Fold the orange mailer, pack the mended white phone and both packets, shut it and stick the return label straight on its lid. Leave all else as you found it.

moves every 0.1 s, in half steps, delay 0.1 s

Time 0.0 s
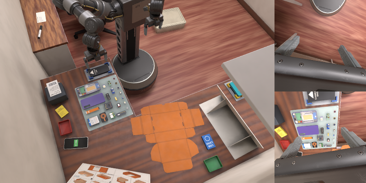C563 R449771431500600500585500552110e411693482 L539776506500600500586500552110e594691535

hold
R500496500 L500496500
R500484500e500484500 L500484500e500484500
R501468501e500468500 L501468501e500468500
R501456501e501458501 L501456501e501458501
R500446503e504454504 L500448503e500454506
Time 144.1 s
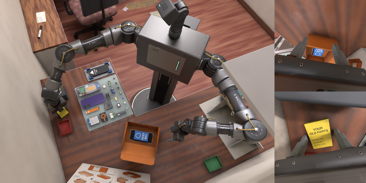C563 R384839377500600500572500569073e410738424 L564815333463593506482500402068e646733314

hold
hold
R500502500500500500492
hold
hold
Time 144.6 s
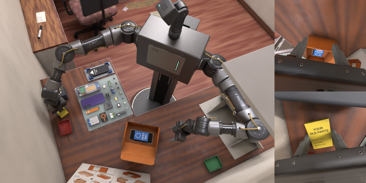C563 R384839377500600500572500569057e410738424 L565815333463593507482500402068e648733315

R500502500500500500504
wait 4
R507486499
R514466495
R526436490
R539416489
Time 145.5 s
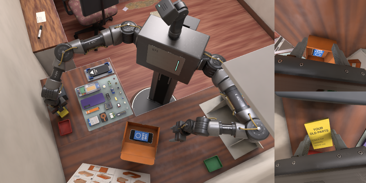C563 R385836377500600500572500569057e409735425 L565816333463593507482500402068e648733315

R556418484501498499500
R572432478501494499500e501452501
R588458472500490500500e506468489
R599482467501486499500e511484474
R605494467501484499500e515494465
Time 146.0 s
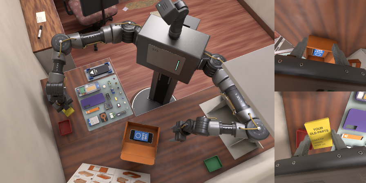C563 R402818372499600499569501572057e409723427 L565815333463593507482500402068e648733315

R607494466500484500500e519492459
R607496466500486500500e524494452
R607494466500486497500e527494449
R605494467500484497500
R608496467500484500500
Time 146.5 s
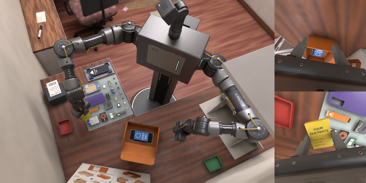C563 R431816362500600500558500581057e415721415 L565816333463593507483500402068e648733315

R608496467500484500500
R605496467500486500500
R605496467500486500500
R605496467501484499500e561492434
R605496467500484497500
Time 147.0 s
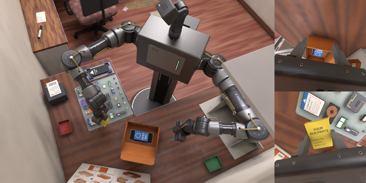C563 R460815353499600500546500589057e427722398 L565815333463593507482500402068e648733315

R605498467499484499500
R605500467500484500500
R605502467500484500500
R606504469500482500500
R605506470500482500500e589502452
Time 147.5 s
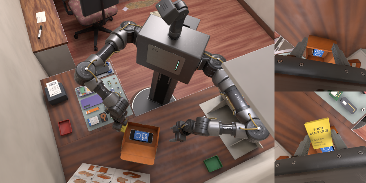C563 R489815344500600500532500595057e447722381 L565815333463593507483500402068e648733315

R606508469499484499500
R601510471497484500500
R580516479
R556520487
R526514496
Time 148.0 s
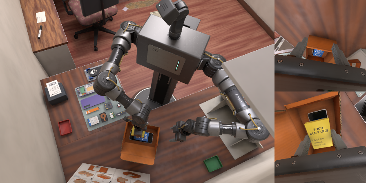C563 R516818336500600500518500598057e472725370 L565816333463593507483500402068e648733315

R506504500
hold
hold
R500520500
R500540500
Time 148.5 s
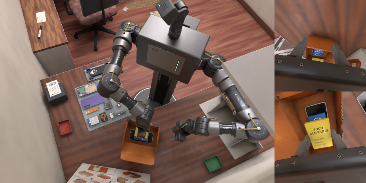C563 R520820336500600500518500598057e475727369 L565815333463593507482500402068e648733315

R499552499
R499550499
R500538500
R500522500
R500510500
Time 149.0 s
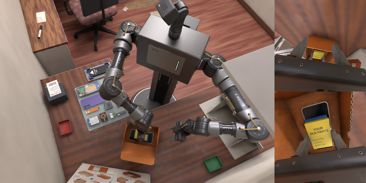C563 R520832335500600500518500598057e476735368 L565816333463593507483500402068e648733315

R501504501500500500514
hold
hold
R499502501
hold
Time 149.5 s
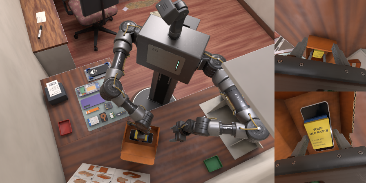C563 R520833335500600500518500598071e476737368 L565816333463593507482500402068e648733315

hold
hold
R501472501e500472497 L490474482496500496496
R498444504e489456499 L478444463490500492500
R485426508500500494500e463448509 L467420449486498488500
R467428514499500487500 L459408440484496485500
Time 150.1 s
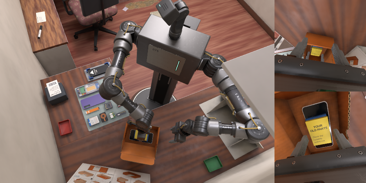C563 R520827336500600500518500598071e475732368 L563810328465594503482497402064e644728314

R438452515496500474500 L443408433482496484500
R415486520493500466500 L427422434482498484500
R403502520493500463500 L405446440482498484500e365428503
R407506519495500464500 L390470446481498482500e345430513
R433512515496500471500 L382480450482496484500e339450524
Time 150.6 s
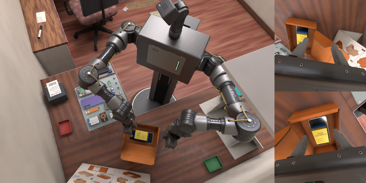C563 R503817340523597495518500598071e444729382 L546789312479597488484485403064e619708312

R463520509498500483500 L385484453484496485500e342460540
R487514504 L394490448482498486500e350474549
R499506501 L404498444484498488500e364498550
L440512454489500494500
R500500500500500500500 L475522466
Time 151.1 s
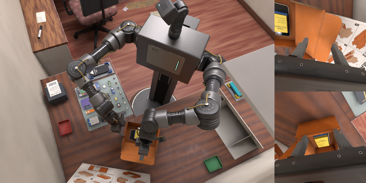C563 R493820342537593493518500598071e431734393 L516785298494596473483473405064e577699323

L495516480
hold
hold
hold
hold
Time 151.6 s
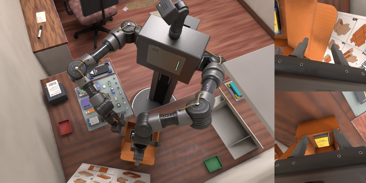C563 R493820342537593493518500598071e431734393 L513788293494596471483471406064e573702323

hold
R499514499 L502518496501498499500
R497524497500498500500 L502532496504498499500
R499524499 L501528504
R500516500 L502512514504500499490
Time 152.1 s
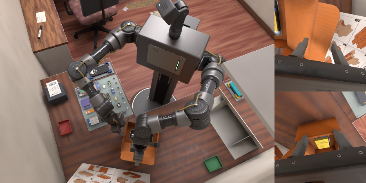C563 R492823342537593494517500598071e432736392 L513791293495596473483472405064e572705323

R500512500 L503496516507500499500
L502486511510500499474
L502478517516500497500
L503476527520500498482
L502478536519500507500
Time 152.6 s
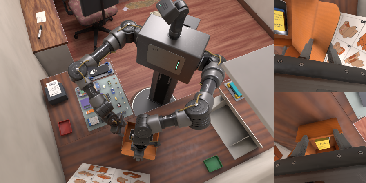C563 R492824342538592493517500599070e432737392 L513790297497598481483480403039e572704323

L502486538518502514485
R501512501 L500504533513502518500
L497524524509502519495
L502528511496502517500
L509522498478502517500
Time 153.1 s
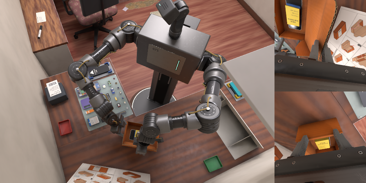C563 R492824342537592493517500599070e432737392 L514788306484599494483492402010e583705318

L507526478452502516500e525504491
L501534459430500515500e489506502
L495542450421500514500e460524506
L493550450426500513503e443548508
L495540464449500509500
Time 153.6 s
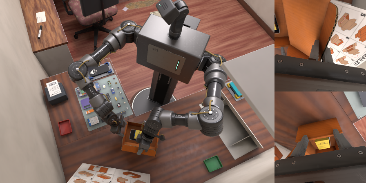C563 R492824342538592493517500599070e432737392 L514795300471582451485446417010e585708317

hold
hold
L500504497499500501497
L499504499
hold
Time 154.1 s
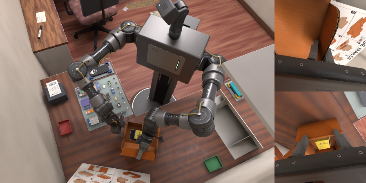C563 R492824342538592493517500599070e432737392 L513799295468568434488428431013e579714318

L499504499500500500497
hold
hold
R499500499500500500500 L499502499500500500500
L499502499500500500503
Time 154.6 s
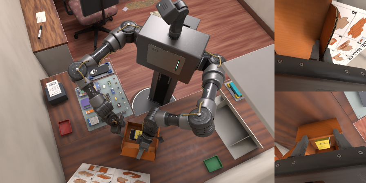C563 R492824342538592493517500599070e432737393 L513800296468569435488429431008e579714318

R501502499
L500500500
hold
hold
R501506501 L498514491486500502500
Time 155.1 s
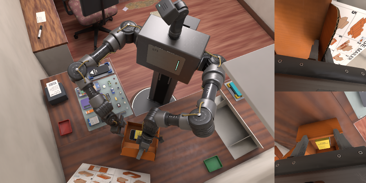C563 R492824342538592493517500598071e431737393 L513800295468569435488429431011e579714318

R503512503501500501500 L495530480469500504500
R503512503 L494530484471502504500
R503514503 L496516493487502504497
L499506499
hold
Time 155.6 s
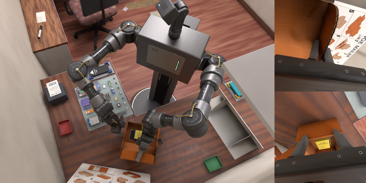C563 R492824342538592493517500598070e432737392 L512804292465556425490418444011e574721319

L499502499499500499503
hold
hold
L499502499
hold
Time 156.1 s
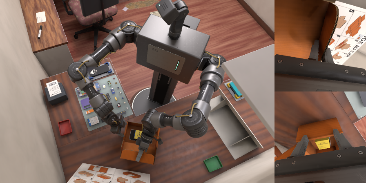C563 R492824342538592493517500598070e432737392 L512804293466556425489418444011e573721319

L499502499501500501515
L498488513520496495500
L498468534546492485510e520440501
L502442541561488478500e522418507
L509420540564488472496
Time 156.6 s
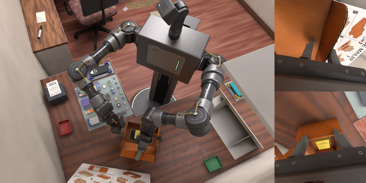C563 R492824342538592493517500598070e432737393 L512799297473573438487433427034e575715319

L510408532552490472500e506416524
L507400520540490475492e485406543
L501420489523494484500e481428539
L491450449510498493500e485470522
L491478446
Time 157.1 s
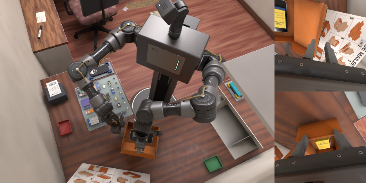C563 R492824342538592493517500598070e432737392 L513777300494594467484466407026e576693326

L496494471
hold
hold
L499526484
L498548474
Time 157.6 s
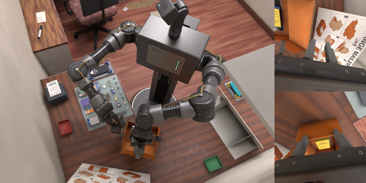C563 R492824342538592493517500598070e432737392 L512776295494594467483467407026e574693327

L502548493
L503528521500500500510
L509500549501500499500
L511476563504500499527
L512476567507498499500e511468509
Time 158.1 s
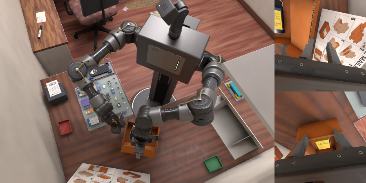C563 R492824342538592493517500598070e432737393 L514782300494595468483468407043e574697325

L512486570509500498520e506466513
L512496573507500499500e502476511
L512510578507500499500e498490507
L515530591e487496509
L517550606e469494520
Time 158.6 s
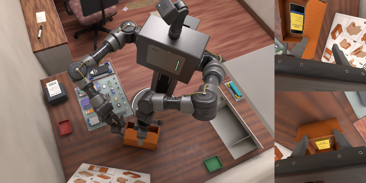C563 R492824342538592493517500598070e432737392 L517781320495596474483473405070e576690328

L517568603e455516516
L515578586e450538510
L510576556
L506568527
L502558509
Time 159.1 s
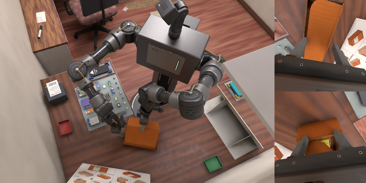C563 R492824342538592493517500598070e432737392 L521799343495596474483474405070e565696331

L500548497
L498540486
L498536480e501540486
L498534480
L499530484
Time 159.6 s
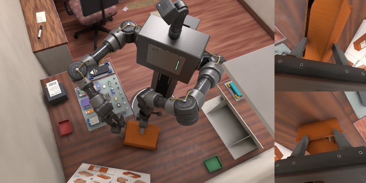C563 R492824342538592493517500598070e432737392 L521811341496597475483474405070e562708328

L499526490503500500500
L500524494507500499500
L500520497509500498500
L500518497511500498500
L501518501517500498500
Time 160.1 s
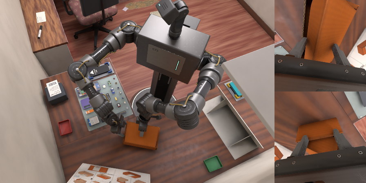C563 R492824342538592493518500598070e432737392 L521817340497598480483479404071e563713326

L500516503519500497500
L500512500511500498500
hold
hold
L500506497
L500506503503500500505
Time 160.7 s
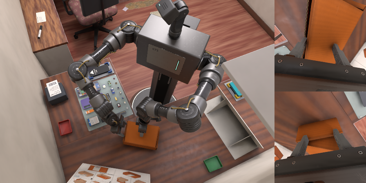C563 R492824342538592493518500598070e432737392 L521819341498599488483488402071e566716323

L505508520497500500500
L505512533496500501500
L504518529
L502522517
L502524509501500499500
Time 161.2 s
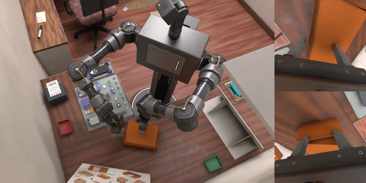C563 R492824342538592493517500598070e432737392 L521821345497599485483485403077e564718325

L501520501e494508503
L500516500
L500510500
hold
hold
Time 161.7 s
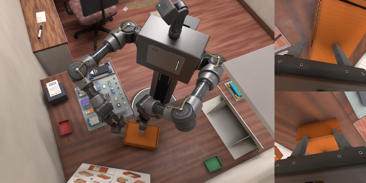C563 R492824342538592493517500598070e432737392 L522825346498599485483485403076e562721326

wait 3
R503488503 L500478500
R503466503 L500458500
R501468499e497496500 L500466500
R501486501e497528503 L501488501
Re497546508 L500498500
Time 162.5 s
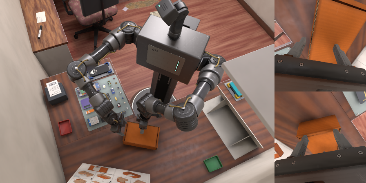C563 R493819342537593494517500598071e431735393 L522819346498599486483486403076e563716325

Re500552508
Re504548504
R494492503499500501465e498536510 L503492497500502500460
R479458513494500503500e479500522 L508466490500512500460
R455438525490500504500 L514448479500528500460
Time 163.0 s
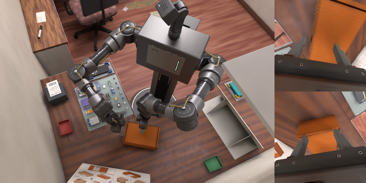C563 R492818342537593493517500598071e431747395 L522818346498599486482486403076e564715325

R421454541481498503500 L523462469500550500464
R400480553476496506500 L530484459500564500500
R388490558473498506500 L534492454500570500500e571484471
R389490557473498506500 L535492452500570500500e574482474
R391492558473496506500 L535492452500570500500e573488477
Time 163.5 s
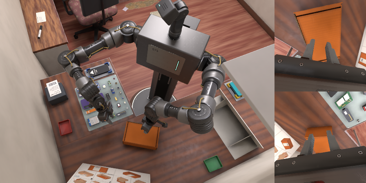C563 R470808353533592477515519597036e413744419 L528810337492599489440486422030e578707319

R392492560473496506500 L536492454500570500500e575490478
R393492564473498506500 L538492452500572500500e570494482
R397494568473498506500 L535492452500572500500e564492488
R401498576473498506500 L536494454500570500500e557494492
R407500579473498506500 L535492458499564501500e550490495
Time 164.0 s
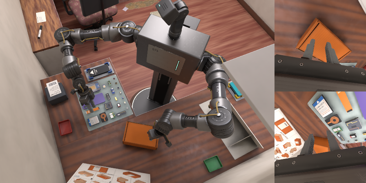C563 R441806371529584454511544589036e403742461 L538808323487599497404486476030e597705314

R408502580473498506500 L529494466499554501500e537496496
R409502582473498506500 L520496477500536500500e526506496
R408500583473498506500 L509498486500518500500
R408500580473496506500 L502500496
R407500582473498506500
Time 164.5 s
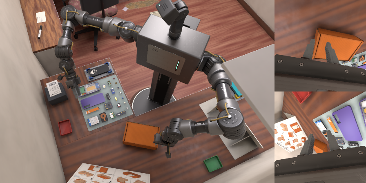C563 R415806393525572435506566575036e409734496 L544807316486599502403485518030e607704313

R408502583473498506500
R408500583473498508500
R407500582471498507500
R407504579473498506500
R417508569476498506500
